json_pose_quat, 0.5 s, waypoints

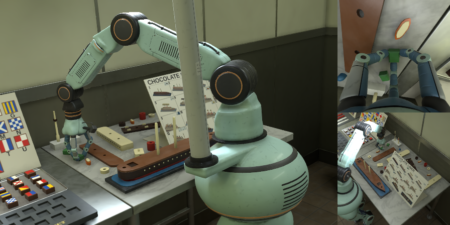R 539 266 841, 1 1 -100, 15 99 1, 29, tips 0 -22 147, 20 12 148, -19 11 147. Base. Camera -785 879 1430, 74 -60 -30, -64 -76 -6
{"arm": {"position": [0.539, 0.266, 0.841], "rotation": [0.005, 0.075, 0.997, 0.005], "gripper": 0.029, "thumb": [0.000, -0.022, 0.147], "index": [0.020, 0.012, 0.148], "middle": [-0.019, 0.011, 0.147]}, "base": [0.000, 0.000, 0.000]}

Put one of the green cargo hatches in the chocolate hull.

{"arm": {"position": [0.539, 0.266, 0.845], "gripper": 0.011, "thumb": [0.000, -0.016, 0.145], "index": [0.016, 0.009, 0.147], "middle": [-0.013, 0.008, 0.145]}}
